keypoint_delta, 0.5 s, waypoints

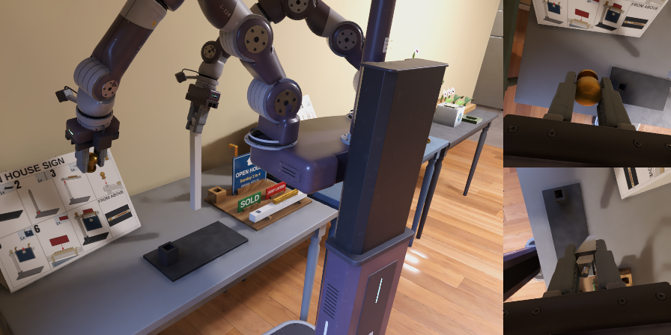R -149 381 1134, -23 94 -24, -72 0 69, 24. L -340 371 819, -26 91 31, 65 -7 76, 31. Base. Camera 746, 2 40 91, 100 -6 0

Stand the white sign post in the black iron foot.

R448500316481499516516499483 L500500499481501478520497524 B500500500
